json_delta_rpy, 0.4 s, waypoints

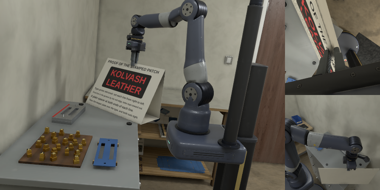R 373 -290 1210, 2 1 -100, -65 -76 -2, 11. Base. Camera 370 1120 1379, -4 -97 -23, -99 2 11

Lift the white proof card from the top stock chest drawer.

{"arm": {"position": {"x": -0.7, "y": 0.1, "z": -2.3}, "rotation": {"roll": -0.1, "pitch": 0.1, "yaw": 0.0}, "grip": 0.40}, "base": {"forward": 0.2, "left": 0.4, "turn_left": 0.0}}
